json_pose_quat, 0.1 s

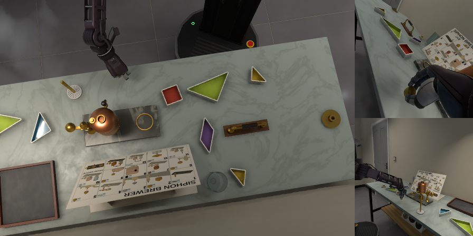R 519 -289 68, -1 0 -100, 50 87 0, 16, tips 13 24 104, 20 52 105, 5 53 105, -8 35 48, -18 34 43. Base. Camera 815 53 1266, -16 -6 -98, -36 93 0
{"arm": {"position": [0.519, -0.289, 0.068], "rotation": [0.003, -0.256, -0.967, 0.001], "gripper": 0.016, "thumb": [0.013, 0.024, 0.104], "index": [0.020, 0.052, 0.105], "middle": [0.005, 0.053, 0.105], "ring": [-0.008, 0.035, 0.048], "little": [-0.018, 0.034, 0.043]}, "base": [0.000, 0.000, 0.000]}

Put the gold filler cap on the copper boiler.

{"arm": {"position": [0.531, -0.298, 0.098], "rotation": [0.004, -0.233, -0.973, 0.001], "gripper": 0.001, "thumb": [0.014, 0.037, 0.100], "index": [0.019, 0.045, 0.103], "middle": [0.005, 0.047, 0.102], "ring": [-0.008, 0.035, 0.047]}}
